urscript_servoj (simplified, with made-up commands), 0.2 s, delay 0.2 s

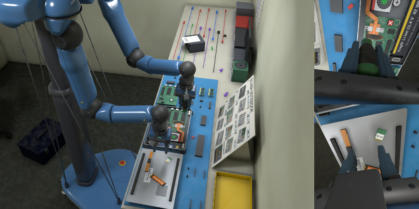R joints 5 0 105 0 -105 -95, 434 -248 111, 0 0 -100, 100 -1 0, 44. L joints -27 22 87 0 -109 114, 511 -2 171, 0 0 -100, -100 5 0, 30. Torso joints 834. Base. Camera 618 -1194 1259, -15 73 -67, 98 19 -1
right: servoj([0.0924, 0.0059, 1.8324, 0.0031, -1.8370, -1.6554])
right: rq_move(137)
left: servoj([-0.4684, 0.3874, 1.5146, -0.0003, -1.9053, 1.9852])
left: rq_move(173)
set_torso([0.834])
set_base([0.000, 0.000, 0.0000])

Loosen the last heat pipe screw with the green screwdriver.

left: servoj([-0.4706, 0.3920, 1.5076, -0.0033, -1.9010, 1.0206])
left: rq_move(201)
set_base([0.000, 0.000, -0.0002])
